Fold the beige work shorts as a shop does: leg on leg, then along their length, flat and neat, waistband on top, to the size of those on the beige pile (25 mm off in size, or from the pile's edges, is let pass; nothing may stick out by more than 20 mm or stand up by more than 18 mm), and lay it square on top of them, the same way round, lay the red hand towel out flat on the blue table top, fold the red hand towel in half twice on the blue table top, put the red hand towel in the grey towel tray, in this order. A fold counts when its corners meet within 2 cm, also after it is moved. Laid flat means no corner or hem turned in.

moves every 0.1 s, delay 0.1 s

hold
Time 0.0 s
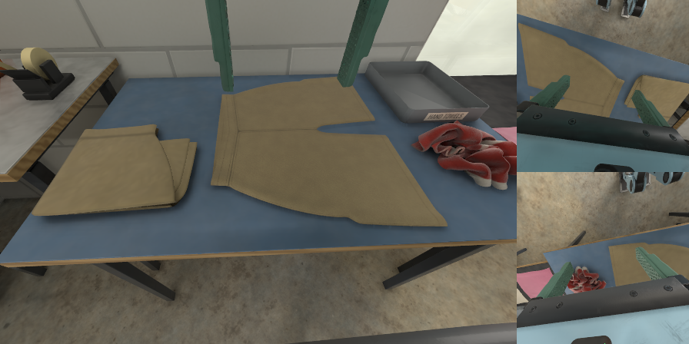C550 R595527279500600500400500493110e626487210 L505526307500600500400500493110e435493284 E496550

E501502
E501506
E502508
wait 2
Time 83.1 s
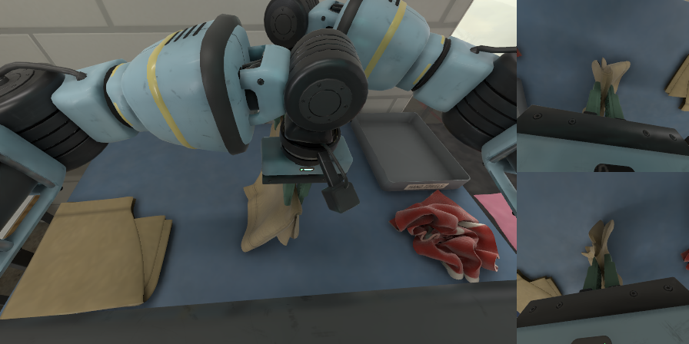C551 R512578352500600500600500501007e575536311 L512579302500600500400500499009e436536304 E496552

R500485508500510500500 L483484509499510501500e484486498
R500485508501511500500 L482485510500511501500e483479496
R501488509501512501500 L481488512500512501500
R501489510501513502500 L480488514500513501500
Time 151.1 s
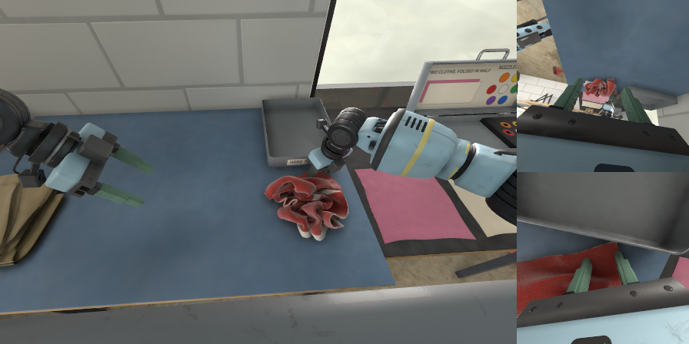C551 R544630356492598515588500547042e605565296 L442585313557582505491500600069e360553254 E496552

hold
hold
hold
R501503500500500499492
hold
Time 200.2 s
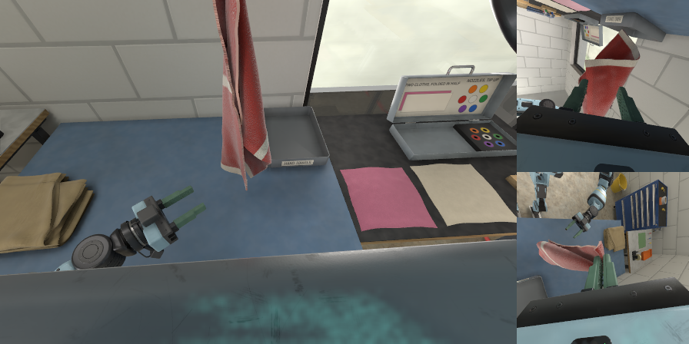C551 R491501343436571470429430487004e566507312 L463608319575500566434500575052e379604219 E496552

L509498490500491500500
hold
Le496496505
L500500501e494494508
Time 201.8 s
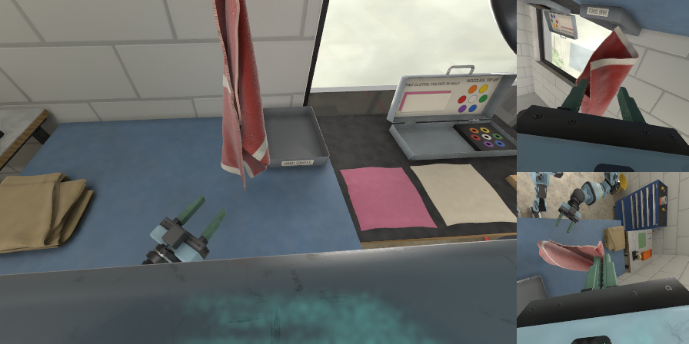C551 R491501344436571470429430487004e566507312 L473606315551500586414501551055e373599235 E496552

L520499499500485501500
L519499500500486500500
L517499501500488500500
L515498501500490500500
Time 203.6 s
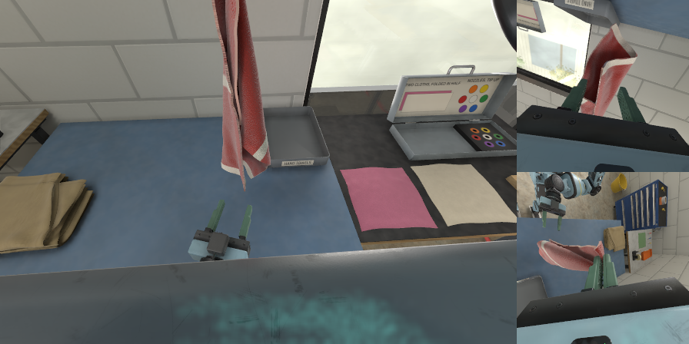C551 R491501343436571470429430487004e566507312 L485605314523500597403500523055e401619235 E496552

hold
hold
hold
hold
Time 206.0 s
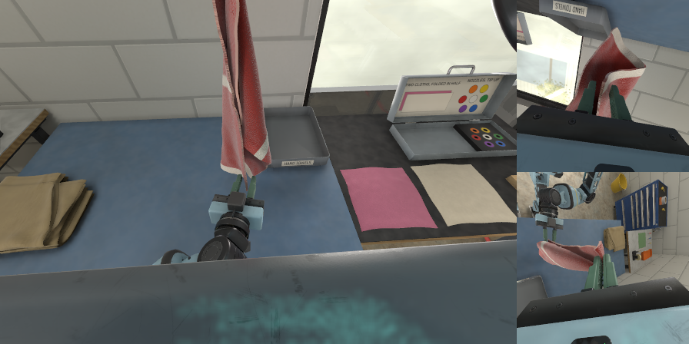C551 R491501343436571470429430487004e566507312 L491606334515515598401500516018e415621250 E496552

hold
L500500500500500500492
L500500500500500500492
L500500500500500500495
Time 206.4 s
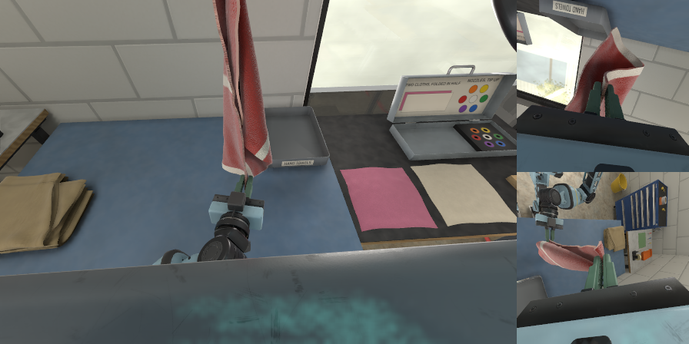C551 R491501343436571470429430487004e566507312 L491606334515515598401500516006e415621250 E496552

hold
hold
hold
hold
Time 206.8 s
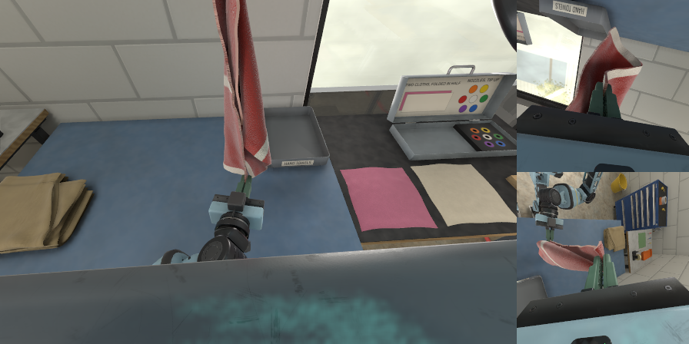C551 R491501343436571470429430487004e566507312 L491606334515515598401500516003e415621250 E496552

hold
hold
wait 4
L499500500500501500500
R500500501502499499500 L493499500501503500500
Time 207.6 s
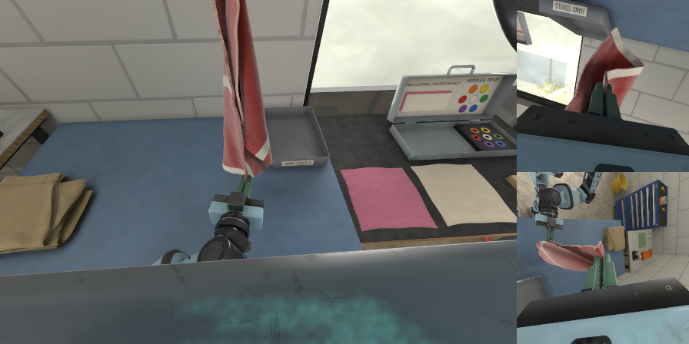C551 R491501343436571470429430487004e566507312 L491606334516515598401500516003e415621250 E496552

R500500502503498498500 L487498501501506500500
R499500502504497497500 L483498502502507500500
R498501502504497497500 L481497503502508499500
R499501503505496497500 L480497503502509499500
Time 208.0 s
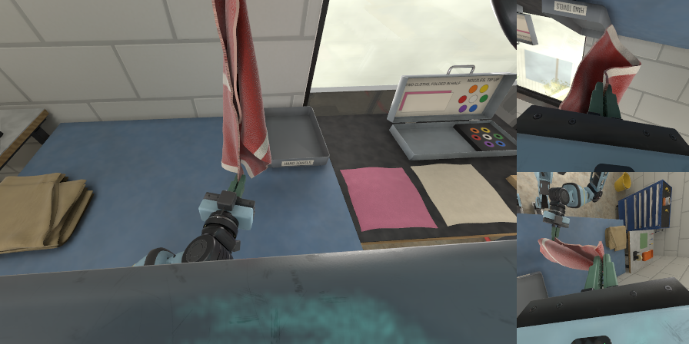C551 R491501344438573471428433482004e563506311 L486605334522514596403500523003e406618250 E496552

R500500503505496497500 L479496503503510499500
R499501503506495496500 L477496503503510499500
R500502503506495496500 L476495503503510499500
R499502504506495496500 L475494503502510499500
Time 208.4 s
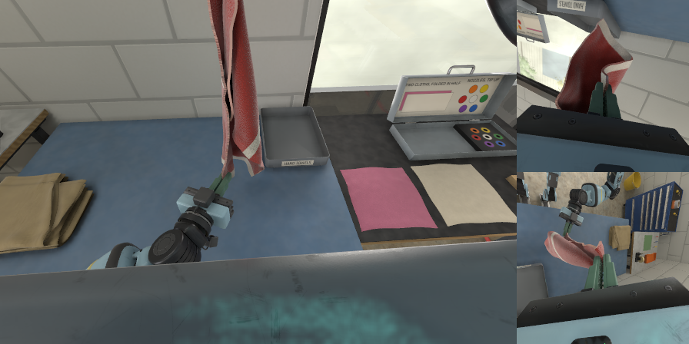C551 R490501345443578473427437472004e559504310 L477604335535510593407500536003e390610249 E496552

R500501504507495496500 L474494503502511499500
R499502504507494496500 L473493504502511499500
R500503504507494496500 L472492504502511499500
R499503504508493496500 L472491504501510499500
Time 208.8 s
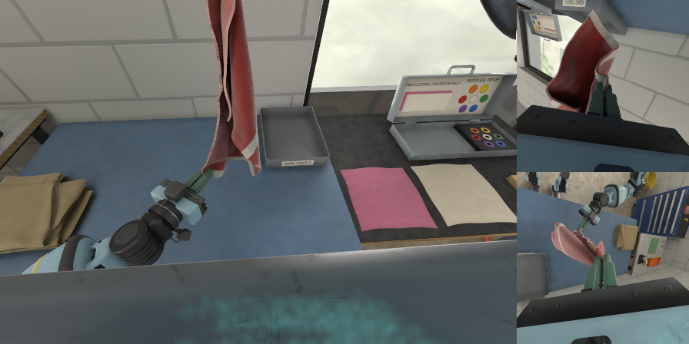C551 R490502347450583476426445461004e553501308 L466601337550507587413500550003e375597246 E496552

R500502504508493495500 L472491504501511500500
R499503504508493495500 L471489504501511501500e480472491
R499504505508493495500 L471489504501511502500e484476491
R499504505509493495500 L470489505500512503500
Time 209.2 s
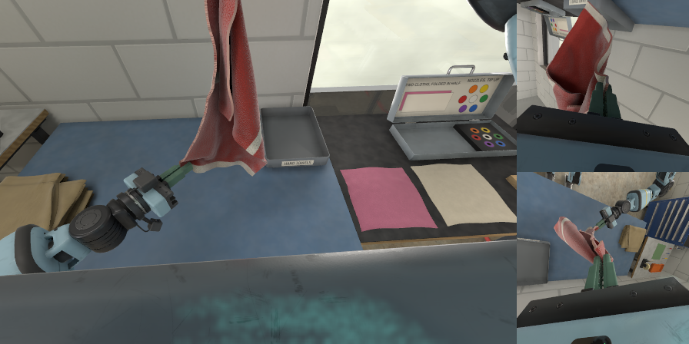C551 R490504349458589482428456446004e546499306 L452596339564506577423499564003e363583241 E496552

R499504505509493495500 L470490505499512504500
R500505505509493495500 L471489504499511505500
R500506506509493495500 L471489504499510506500
R499508506509493495500 L471489505499508507500
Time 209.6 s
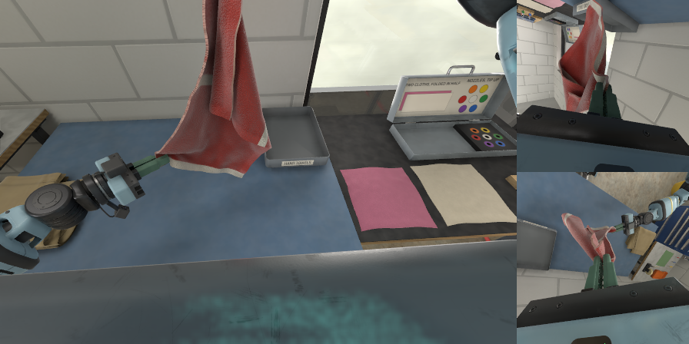C551 R489506351466593489431467436004e544498305 L441593341574511566434495575003e360578239 E496552

R498509505509492495500 L471489505499506508500
R499510505509492495500 L471489505499504509500
R500511505509492495500 L472489505500502510500
R500512506509492495500 L473489505499502512500
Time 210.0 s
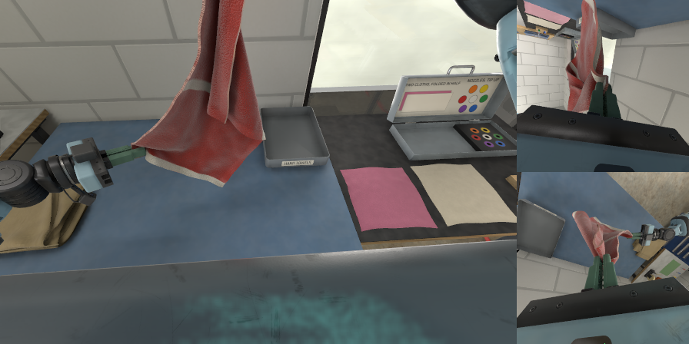C551 R489509353474596498437481425004e545499305 L428588343578521559442490581003e357569239 E496552

R499512506509492495500 L474489505499502514500
R499512506510492495500e510500502 L475488506499502515500
R499513505510492495500 L476488506499501516500
R499515505509492495500 L477488505498501517500
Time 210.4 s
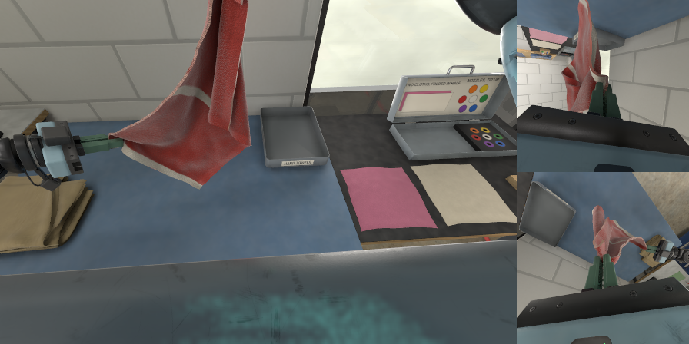C551 R488516356481598510446499416004e550500307 L416583345573539556448478582003e354559241 E496552

R499516505509493495500 L478489505498500517500
R499517506509493495500 L479489506499500516500
R499517505509492495500 L480489506500500516500
R499517505509492495500 L482489506501499516500
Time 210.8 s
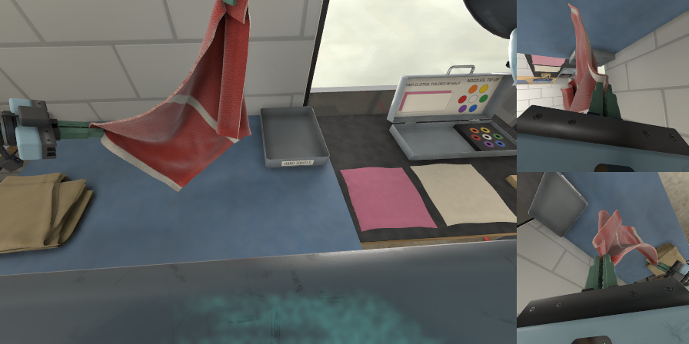C551 R488523358487597521456514411004e554502309 L406578348561556555454468583003e354556244 E496552

R499517505509492495500 L483488506502498516500
R499517505509493495500 L485488505502498516500e500491506
R499517505508493496500 L486488506502498517500e501493508
R499517505508493496500 L487488506502498516500
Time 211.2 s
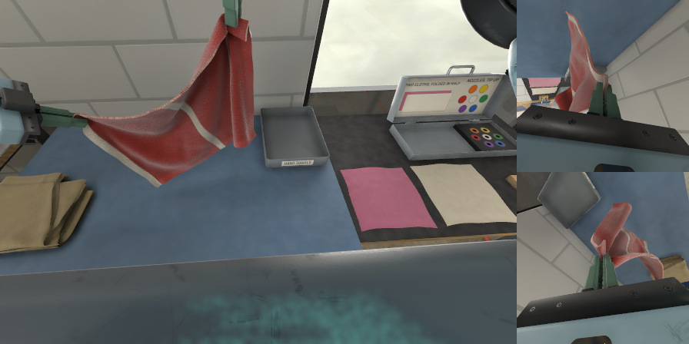C551 R488530360491595531466526410004e557504310 L399574350547567558460458581003e354553246 E496552

R500516505508493495500 L488488506502498515500
R499516505508493495500e506502501 L488488506502498514500
R499515504508493496500 L489487505502499514500
R499515504508493496500 L490488505501499513500
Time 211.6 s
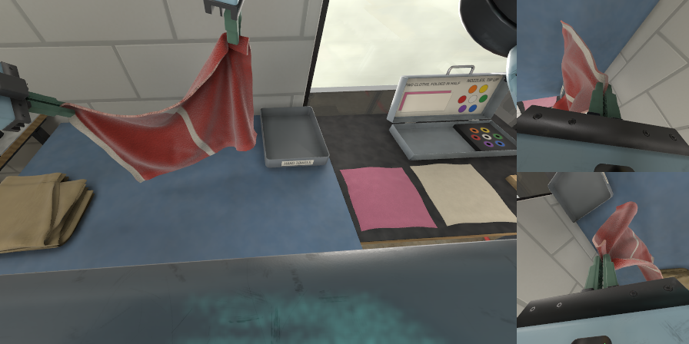C551 R487537363493591541478539410004e559506311 L394568353529574561468447579003e355552250 E496552

R499514504508494496500 L490489505501499512500
R499514504507494496500 L491489505501500511500
R499514504507494496500 L491489505501500511500
R499513504507495496500 L493490505501500510500
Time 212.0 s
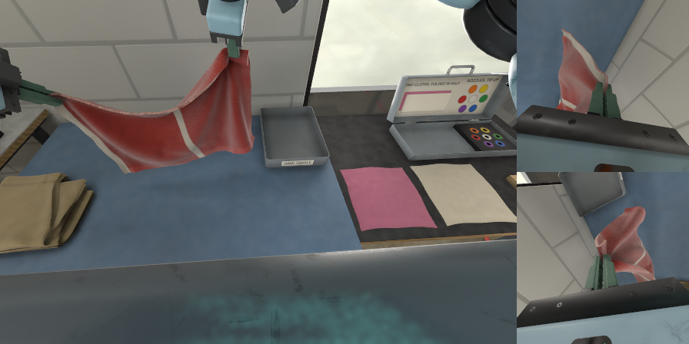C551 R487544365494586551490550414004e562509312 L389563355514577562479441578003e357551255 E496552

R499513504506495497500 L494490505501500509500
R499512503506495497500 L494490504501500509500
R500511503506495497500 L495491504501499508500
R500510502505496497500 L496491504501499507500
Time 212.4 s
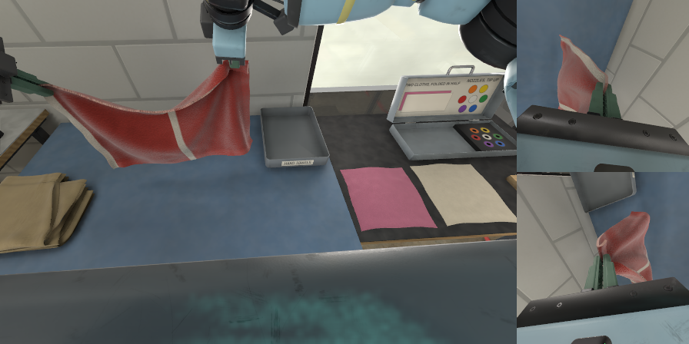C551 R486549366495582558498557418004e563510313 L386559357504577563486438577003e358550258 E496552

R500510502504496497500 L497492504501500507500
R499509502504496497500 L498493503500501506500
R499508502504497498500 L498494503500500505500
R499504501503498499500 L498495501500500503500
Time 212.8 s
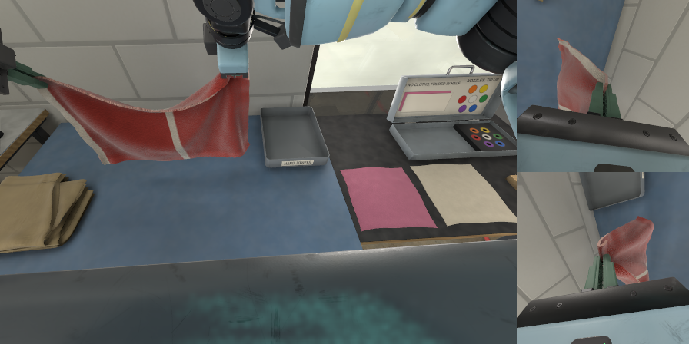C551 R486553367495578562505563422004e564512314 L385556359496577564492436577003e359550262 E496552

R500501501
Re500497499 L500500500
hold
hold
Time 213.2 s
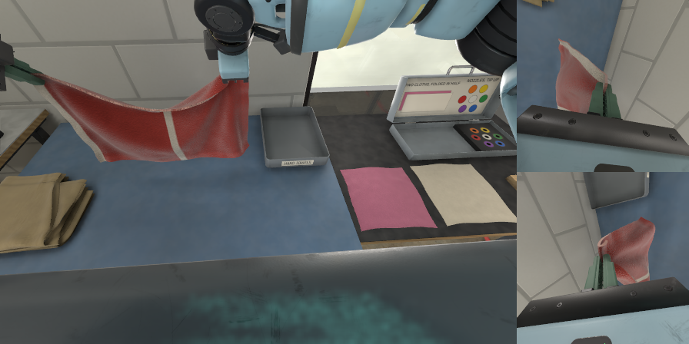C551 R486554368494576564507564424004e564512314 L385554359494577564494436577003e359549263 E496552

hold
hold
hold
R500500500
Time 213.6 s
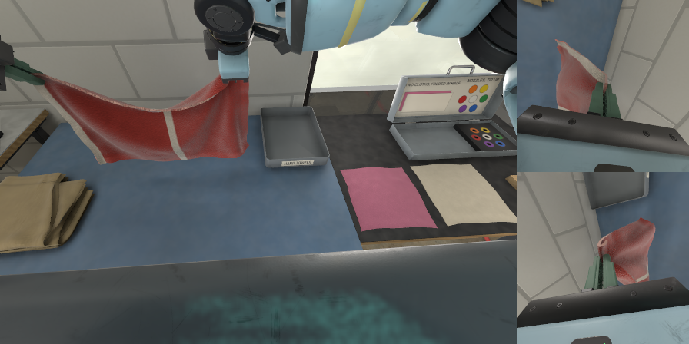C551 R486554367494577564507564424004e564511313 L385554359494577564494436577003e359549263 E496552

hold
hold
hold
hold
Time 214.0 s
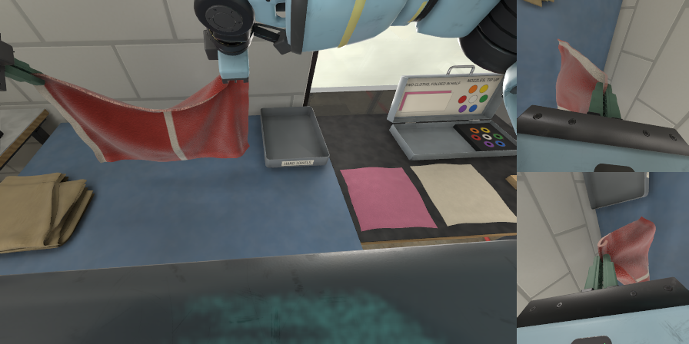C551 R486554367494577564507564424004e564511314 L385554359494577564494436577003e359549263 E496552

hold
hold
hold
hold
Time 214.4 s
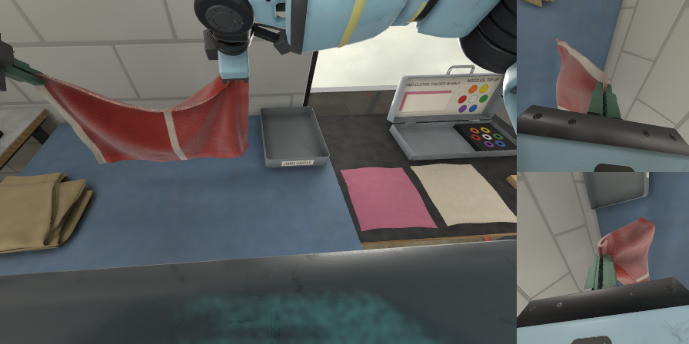C551 R486554367494577564507564424004e564511314 L385554359494577564494436577003e359549263 E496552

hold
hold
R500501500 L500501500
R500510501499500500500e502520509 L500510501499500500500e500509503
R500522502498500500500e503543520 L500521502e499523507
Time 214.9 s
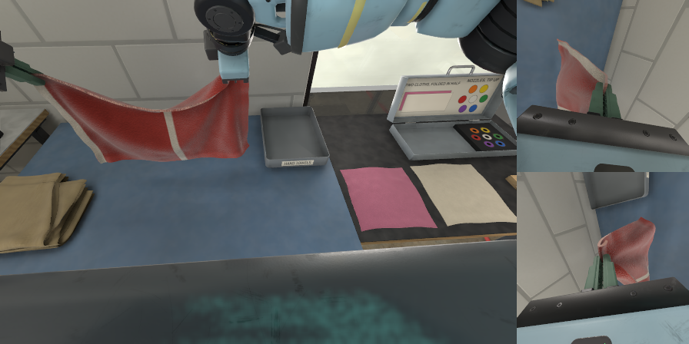C551 R486555367494576564507564424004e564511314 L385555359494577564494436577003e359549263 E496552

R501532503e502558526 L501531503498500500500e498534510
R500528502e501558523 L500528502e497535508
R500521499501500500500e499551518 L499521499e497531505
R500517498e498544514 L499517497e497528505
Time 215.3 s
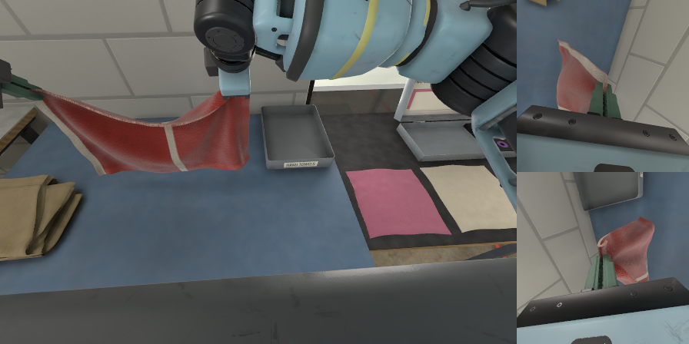C551 R487558357494578562507562422004e565528314 L385558349494578562493438578003e359554255 E496552

R500516499e496541512 L500516498501501500500e498527505
R500514499502500500500e495539511 L500514499e499526505
R500510499e494536509 L500510499501500500500e500524507
R500503498e492530507 L500502499502500501500e501519508
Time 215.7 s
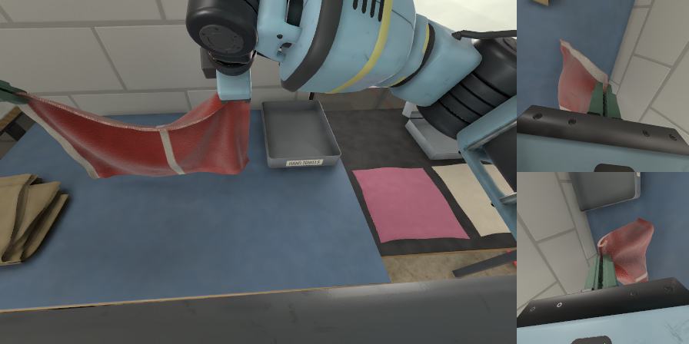C551 R487554350494577563507564423004e564534312 L386554342495578563493437577003e359555251 E496552

R500498499501500500500e494516503 L500497499e501509506
hold
hold
R500502500
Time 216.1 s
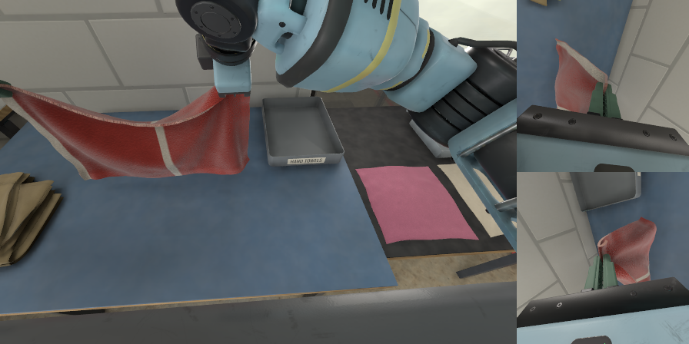C551 R487550349494576564506564424004e563536312 L386550340494577564494436576003e359554252 E496552

hold
hold
hold
hold
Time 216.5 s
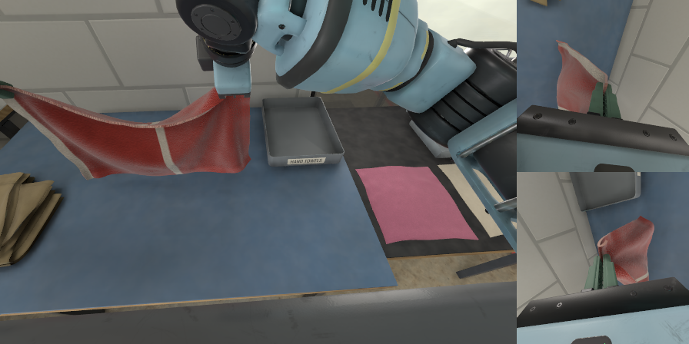C551 R487550349494577564506564424004e563536312 L386550340494577564494436576003e359554251 E496552

hold
hold
hold
hold
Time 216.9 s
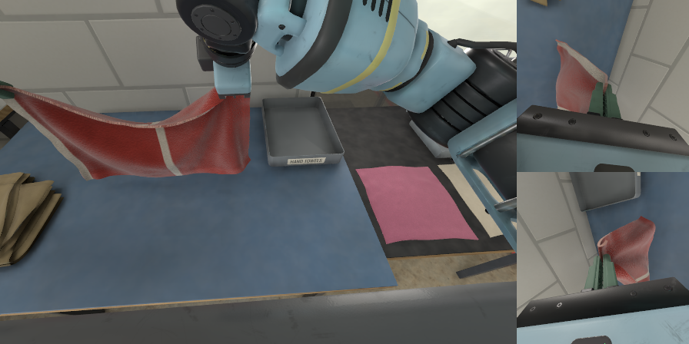C551 R487550349494577564506564424004e563536312 L386550340494577564494436577003e359554251 E496552

hold
hold
hold
hold
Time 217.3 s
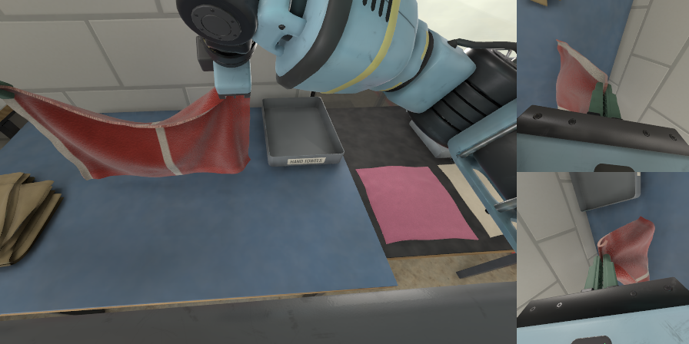C551 R487550349494577564506564424004e563536312 L386550340494577564494436577003e359554251 E496552

hold
hold
R500499506500500499500 L499499506
R501499512 L498499511500500499500
R500499515500500499500 L497499515
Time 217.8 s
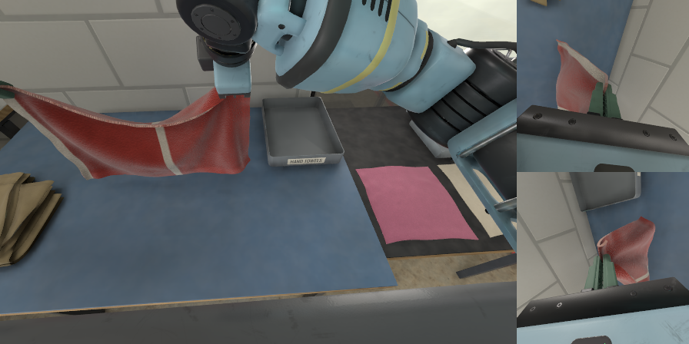C551 R487550350494577564507564424004e562535312 L386550341494577564494436577003e360555252 E496552

R500499516 L496499515
R500499516 L496499515
R500500516500500500500 L496499516
R500500516 L496500517501500501500
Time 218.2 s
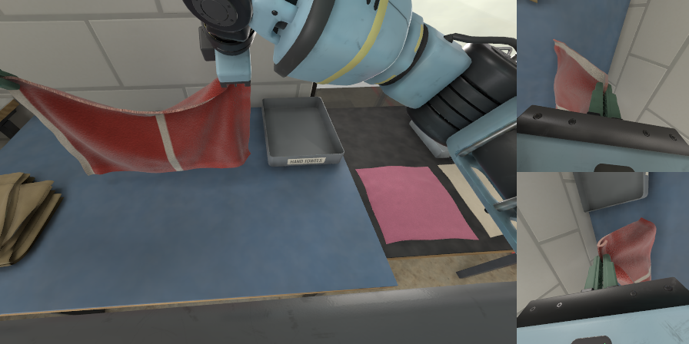C551 R488550357495577563507564423004e561535312 L384550348495577564493436577003e363555259 E496552

R500500517 L496500517
R500502519500500500500 L496501518
R500504520 L496502520
R500508522 L495505522
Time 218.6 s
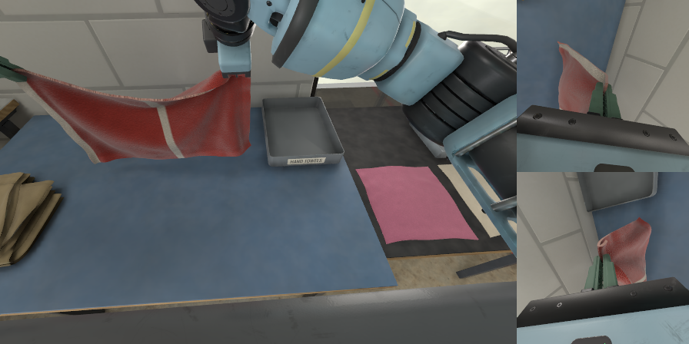C551 R487550365495578563506563423004e559535312 L382550356495577564493436576003e366555264 E496552

R500511523500500499500 L496508523
R499513521499500499500 L496510521
R499514518 L497512518
R500514512 L498512512
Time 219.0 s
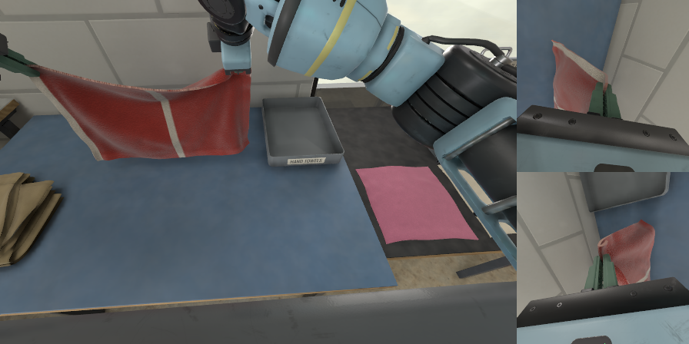C551 R487554373496578562507562422004e557536312 L381553364495577564493436576003e369555268 E496552

R500514505 L499512505
R500513497499500500500 L500512497
R501513491498500500500 L500512490
R502514485497499500500 L500513485
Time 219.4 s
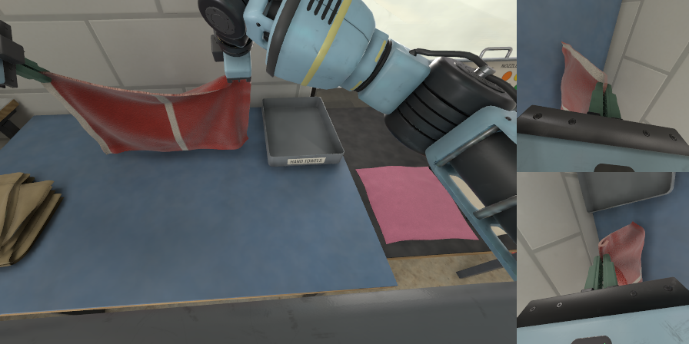C551 R487560376495579561506562421004e556539312 L380558367494577564494436576003e370558268 E496552

R502515481495499499500 L501515482
R502515480495500499500 L502516480
R502516479495500499500 L502517479
R502518478495500500500e508508500 L501518478500500499500
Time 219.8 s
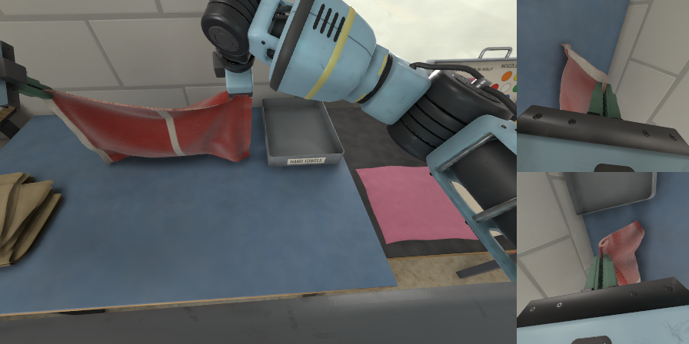C551 R488567368496583556507556418004e560544312 L381565359494576564494435576003e364562258 E496552

R502519476495500500500 L502520476
R503521473495500499500 L502521474501500500500
R503522471494500499500 L502522472
R503523471494500499500 L502523470
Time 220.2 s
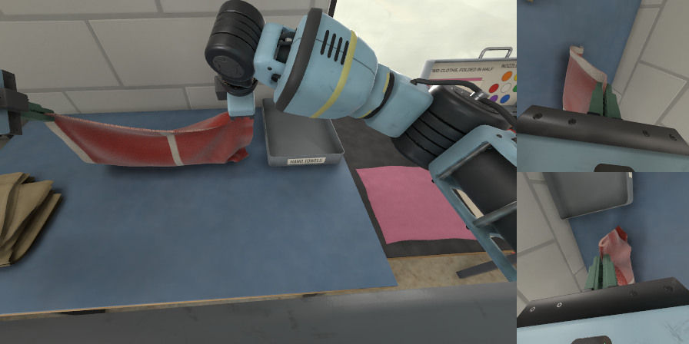C551 R489574359496586551507551415004e563548311 L381573350494576565493435576003e360562248 E496552

R502523471495500500500 L502524469
R502523471495500500500 L502523470
R502523471494500499500 L502523471
R503523472494500499500 L502523472
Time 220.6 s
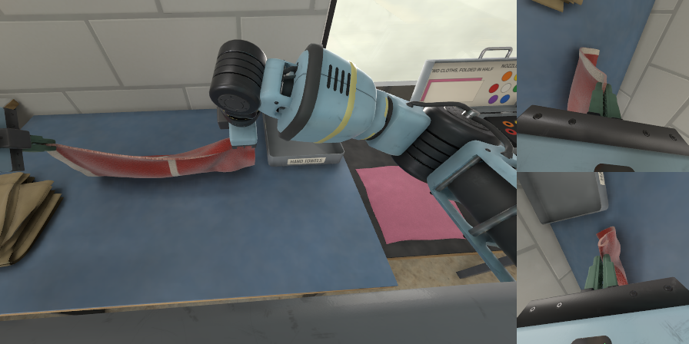C551 R490586345497590544508544411004e566556310 L382584335494576565493435575003e353552229 E496552

R503523473495500500500 L502523472
R503522474495500500500e505512497 L502523472500500500500
R502522474495500499500 L502523473
R502522474494500499500 L502524473501500500500e503471489
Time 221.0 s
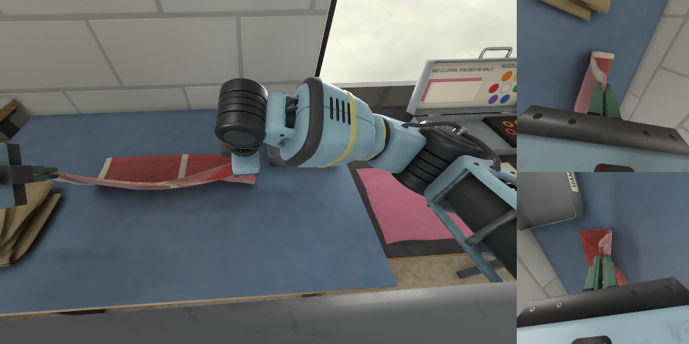C551 R491595333497593538508538408004e568562309 L383594323494576565493435575003e352534220 E496552

R502522475493500500500e504508497 L502523474
R502520476493500500500e505501499 L502521475
R502519477493500499500e503503499 L502521476
R502518479493500499500e501509497 L502521478
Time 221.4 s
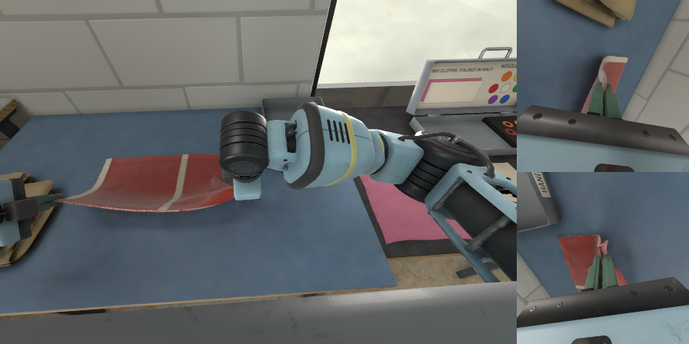C551 R492603324498595530508530405004e569564308 L384602314495575566493434575003e353528217 E496552

R502517480493500499500e501511496 L501519480
R502516481493500500500 L501518481
R501515482493500500500 L502517481
R501513484494500499500 L501515482
